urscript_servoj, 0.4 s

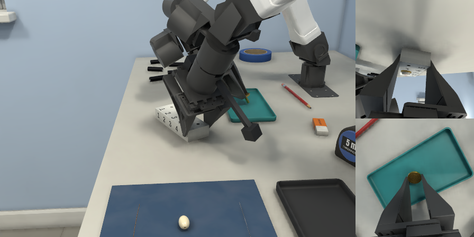R joints 16 30 98 77 75 32, 281 -166 35, -47 14 -87, 33 94 -3, 24. L joints 39 24 102 20 77 -18, 404 -9 22, 28 -51 -81, 87 48 0, 50. Camera 451 596 317, -2 -91 -41, -100 3 -3
servoj([0.2806, 0.5255, 1.7101, 1.3453, 1.3063, 0.5636]) # right
rq_move(172) # right
servoj([0.6812, 0.4255, 1.7854, 0.3418, 1.3501, -0.3166]) # left
rq_move(86) # left

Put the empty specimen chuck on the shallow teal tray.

servoj([0.2730, 0.5426, 1.7082, 1.3345, 1.3039, 0.5580]) # right
rq_move(176) # right
rq_move(99) # left
